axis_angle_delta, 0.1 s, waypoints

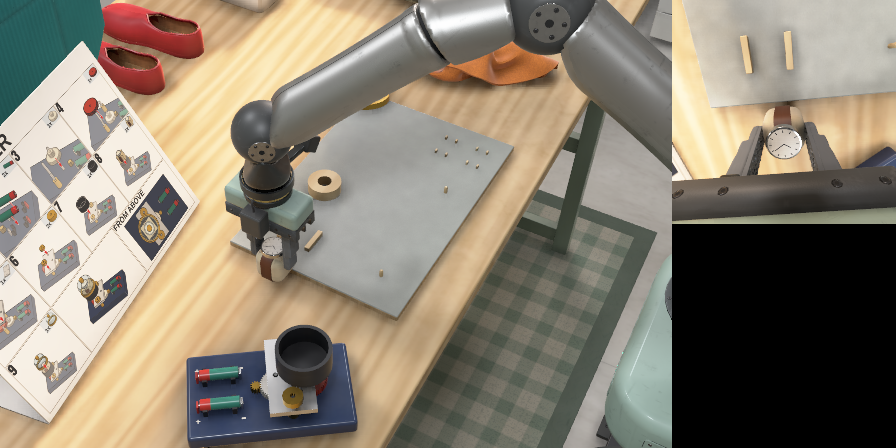R 615 196 62, 0 -3 -100, -100 3 0, 43. Base. Camera 121 909 1027, 33 -60 -73, -87 -49 0

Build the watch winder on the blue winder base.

position: -0.1 0.2 2.2; gripper: 3.3
base: 0.0 0.0 0.0
